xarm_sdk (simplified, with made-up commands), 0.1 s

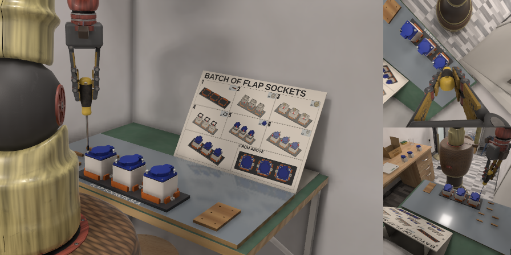R 507 383 257, 0 0 -100, -75 66 0, 31. Camera -309 -507 559, 79 53 -31, 57 -82 5
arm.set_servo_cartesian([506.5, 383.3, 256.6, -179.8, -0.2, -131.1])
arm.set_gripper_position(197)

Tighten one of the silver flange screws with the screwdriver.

arm.set_servo_cartesian([505.2, 382.8, 256.4, -179.9, -0.3, -102.0])
arm.set_gripper_position(139)
